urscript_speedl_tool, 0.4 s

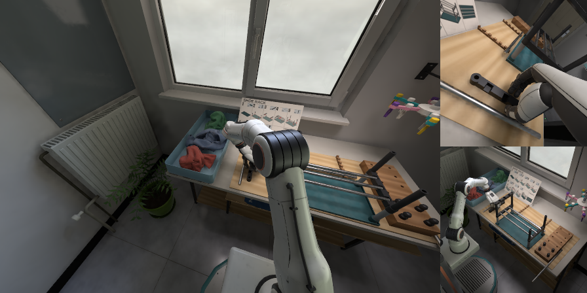R 193 695 569, 0 100 0, 96 0 -29, 34, tips 21 39 176, 34 94 178, 9 94 178, -14 57 93, -30 55 84. Base. Camera 731, 0 68 73, 100 0 0

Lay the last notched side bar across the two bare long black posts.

speedl(in_tool([0.000, -0.002, 0.001, 0.00, 0.00, 0.00]), a=5)
rq_move(196)
set_thumb([0.000, 0.005, 0.000])
set_index([0.000, -0.008, 0.000])
set_middle([0.000, -0.006, 0.000])
set_ring([0.000, 0.000, 0.000])
set_little([0.000, 0.000, 0.000])
set_base([0.000, 0.000, 0.000])
